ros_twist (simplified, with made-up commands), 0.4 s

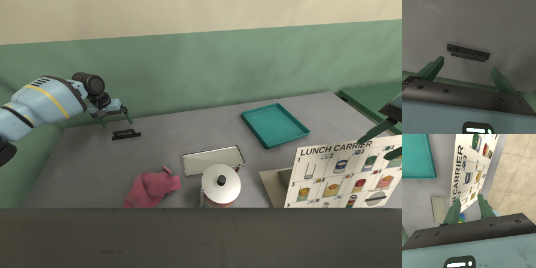R 319 -400 319, 0 0 -100, -83 -55 0, 40. L 592 400 102, 1 0 -100, -20 98 0, 110. Base. Head 0 52. Camera 153 0 573, 62 0 -78, 0 -100 0

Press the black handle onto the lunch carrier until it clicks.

right_twist: {linear: {x: 0.000, y: 0.000, z: 0.000}, angular: {x: 0.00, y: 0.00, z: 0.00}}
right_gripper: {position: 0.040}
left_twist: {linear: {x: -0.008, y: -0.006, z: -0.124}, angular: {x: 0.00, y: 0.00, z: 0.02}}
left_gripper: {position: 0.110}
cmd_vel: {linear: {x: 0.000, y: 0.000}, angular: {z: 0.000}}
head: {pan: 0.00, tilt: 0.00}
